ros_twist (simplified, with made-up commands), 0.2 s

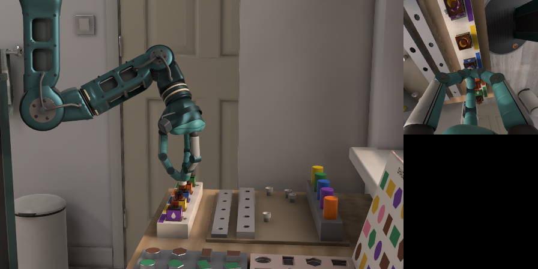R 342 22 90, 0 0 -100, -71 71 0, 3, tips 0 -9 153, 7 4 152, -10 6 152. Base. Camera 471 -1232 422, -7 98 -19, 100 7 0

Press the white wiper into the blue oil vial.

twist: {linear: {x: 0.000, y: 0.000, z: 0.000}, angular: {x: 0.00, y: 0.00, z: 0.00}}
gripper: {position: 0.000}
thumb: {thumb_x: 0.000, thumb_y: 0.014, thumb_z: -0.002}
index: {index_x: -0.005, index_y: -0.002, index_z: 0.000}
middle: {middle_x: 0.016, middle_y: -0.012, middle_z: 0.001}
cmd_vel: {linear: {x: 0.000, y: 0.000}, angular: {z: 0.00}}
